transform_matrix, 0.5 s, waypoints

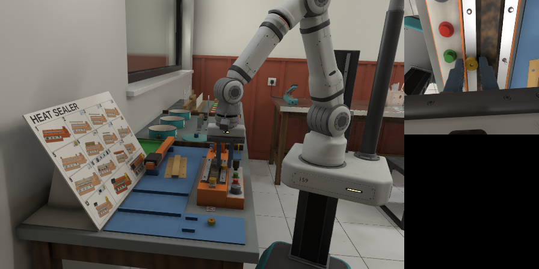R 378 -259 878, 0 0 -100, 40 -92 0, 22. Base. Camera 1154 49 1201, -86 -43 -27, -45 89 3
matrix: 0.918 0.397 0.004 0.378 0.397 -0.918 -0.001 -0.259 0.004 0.003 -1.000 0.878; gripper: 0.022
base: 0.000 0.000 0.000

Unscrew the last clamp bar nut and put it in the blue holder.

matrix: 0.474 0.880 0.004 0.378 0.880 -0.474 0.002 -0.259 0.004 0.002 -1.000 0.878; gripper: 0.000
